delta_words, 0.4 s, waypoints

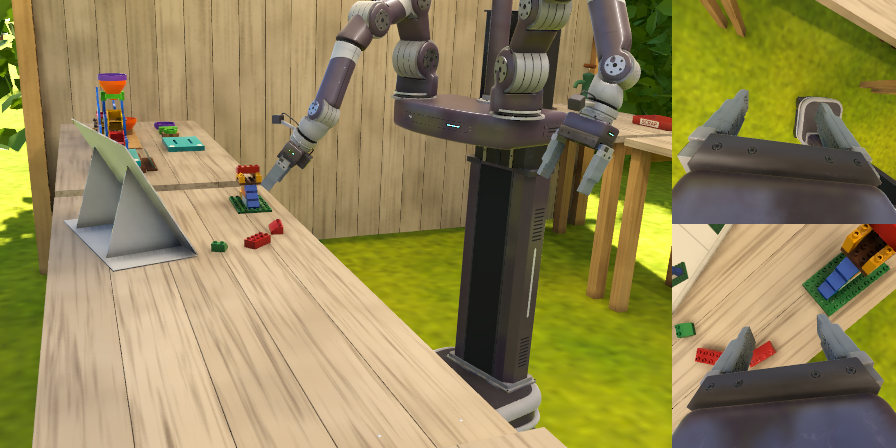R -153 428 1783, -58 81 13, 21 -1 98, 87. L 448 300 1316, -38 92 -10, -48 -10 87, 94. Base. Camera 543, 1 29 96, 100 -3 0

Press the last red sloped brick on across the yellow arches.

R right 26 down 22 near 67 ccw 20 tipleft 6 L right 0 B500500500
